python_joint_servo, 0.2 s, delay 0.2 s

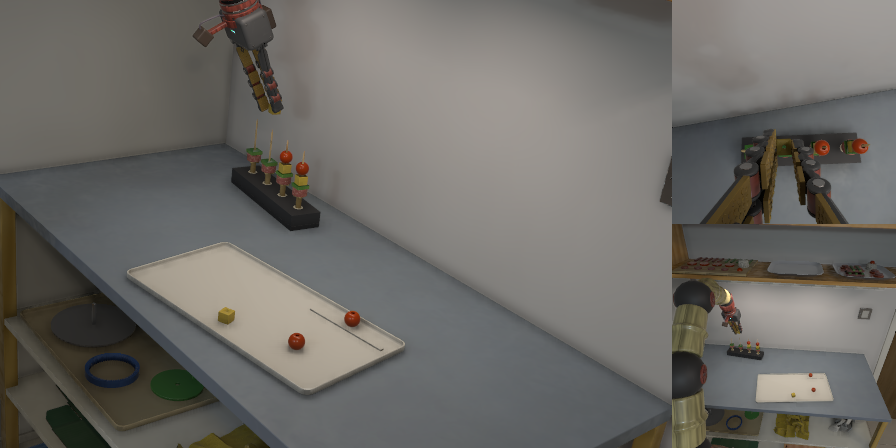R joints -23 26 22 68 -10 39 23, 781 280 193, 42 5 -91, 11 -99 0, 16. Torso joints 29. Base. Camera 121 -1260 691, 43 81 -40, 90 -42 12
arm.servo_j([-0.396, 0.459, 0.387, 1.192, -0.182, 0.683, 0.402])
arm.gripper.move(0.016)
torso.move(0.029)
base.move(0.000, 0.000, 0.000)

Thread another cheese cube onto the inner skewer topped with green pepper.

arm.servo_j([-0.395, 0.469, 0.408, 1.202, -0.192, 0.642, 0.413])
arm.gripper.move(0.011)
